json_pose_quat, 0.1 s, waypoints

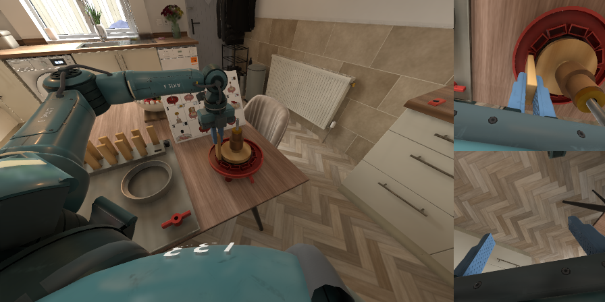R 327 -352 342, 0 0 -100, 0 100 0, 110. L 475 252 164, 0 0 -100, 78 -62 0, 11. Base. Head 26 43. Camera 104 36 507, 66 32 -68, 43 -90 0
{"right": {"position": [0.327, -0.352, 0.342], "rotation": [0.000, 0.000, 1.000, 0.000], "gripper": 0.110}, "left": {"position": [0.475, 0.252, 0.164], "rotation": [0.001, 0.901, 0.434, -0.001], "gripper": 0.011}, "base": [0.000, 0.000, 0.000], "head": [0.449, 0.751]}

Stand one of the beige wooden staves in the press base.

{"right": {"position": [0.327, -0.352, 0.343]}, "left": {"position": [0.475, 0.252, 0.154], "rotation": [0.000, 0.901, 0.433, 0.001], "gripper": 0.000}, "head": [0.447, 0.750]}
